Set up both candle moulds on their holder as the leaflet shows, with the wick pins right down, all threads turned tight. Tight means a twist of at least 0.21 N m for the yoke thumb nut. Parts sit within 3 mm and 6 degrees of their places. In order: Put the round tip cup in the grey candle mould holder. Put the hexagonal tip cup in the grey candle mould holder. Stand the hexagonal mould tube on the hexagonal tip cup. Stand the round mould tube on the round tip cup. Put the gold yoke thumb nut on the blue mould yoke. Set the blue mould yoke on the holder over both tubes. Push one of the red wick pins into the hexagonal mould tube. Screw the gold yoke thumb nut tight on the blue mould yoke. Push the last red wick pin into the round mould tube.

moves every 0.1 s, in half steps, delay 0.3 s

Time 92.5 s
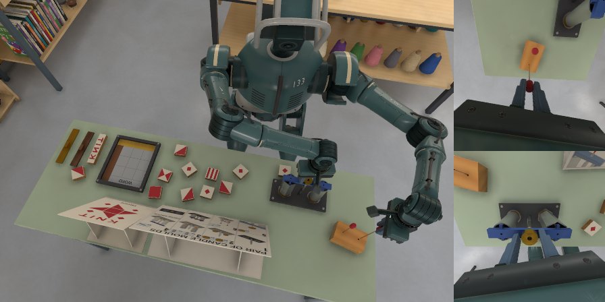C563 R570740341500600500401500490038e498669357 L616728296499600500539501592014e652691360

R500500500501392498500
R500500500501392498500
R499500502500394500500
R500500500500394500500e501508498
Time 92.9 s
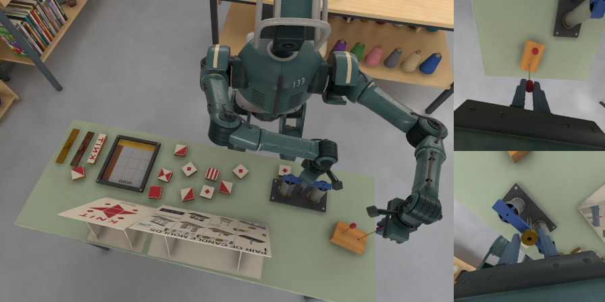C563 R570740341499600500437500422038e497674356 L616728296499600500539501592014e652691360

R500500500500392500500
R500500500500394500500
R500500500500394500500
R500500500500392500500
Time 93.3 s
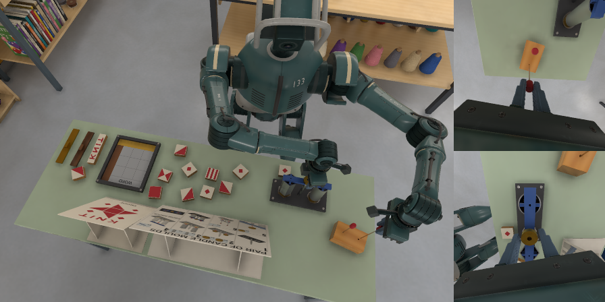C563 R569740341499600500510500401038e497677355 L616728296499600500539501592014e652691360

R500500500501392498500
R500500500501394498500
R500500500500394500500
R500500500500400500500
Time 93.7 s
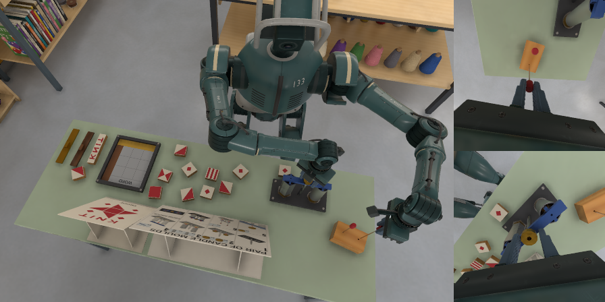C563 R569740341499600500578501437038e496680354 L616728296499600500539501592014e652691360

R500500500500436500500
hold
hold
hold
